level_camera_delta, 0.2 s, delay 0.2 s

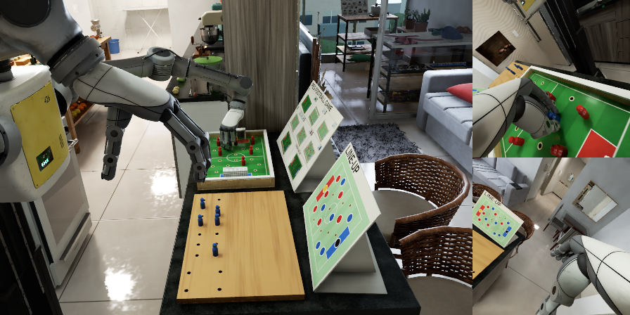R -121 247 470, 0 100 0, 100 0 0, 104, tips 9 -10 133, 25 112 135, 7 113 135, -11 113 131. L -63 690 1475, 0 100 0, 41 0 91, 9, tips 16 -38 135, 26 -65 136, 7 -61 135, -11 -46 62. Base. Camera 730, -2 45 89, 100 5 0

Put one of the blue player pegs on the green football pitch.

R500500500 L500500500500500500514t499506500i500493500m500491500r500501504 B500500500
